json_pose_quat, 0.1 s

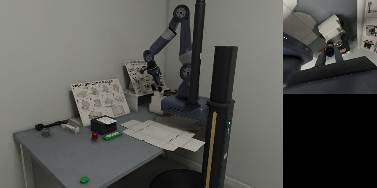R 314 5 1028, 0 -50 -86, 96 -23 13, 28. Base. Camera -572 1160 1265, 65 -72 -22, -74 -67 2
{"arm": {"position": [0.314, 0.005, 1.028], "rotation": [0.206, 0.769, 0.583, -0.159], "gripper": 0.028}, "base": [0.000, 0.000, 0.000]}

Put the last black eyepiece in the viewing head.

{"arm": {"position": [0.314, -0.001, 1.016], "rotation": [0.207, 0.769, 0.584, -0.159], "gripper": 0.024}}
